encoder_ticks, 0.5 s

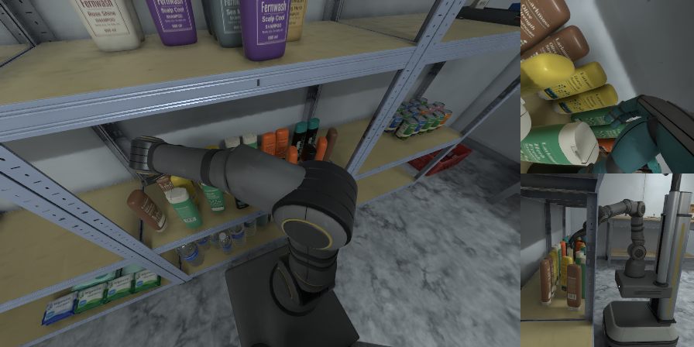R joints -2 2 41 103 -47 74 62, 416 154 234, -5 -36 -93, 97 -23 4, 66, tips 12 0 105, 18 78 105, 3 78 105. Torso joints 173. Base. Camera 12 130 640, 61 -25 -75, -37 -93 0
2029,2068,2515,3215,1519,2890,2751,66,12,0,105,18,78,105,3,78,105,173,0,0,2048

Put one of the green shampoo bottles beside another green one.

2019,2098,2516,3256,1487,2876,2828,34,12,16,105,18,59,105,3,59,105,173,0,0,2048
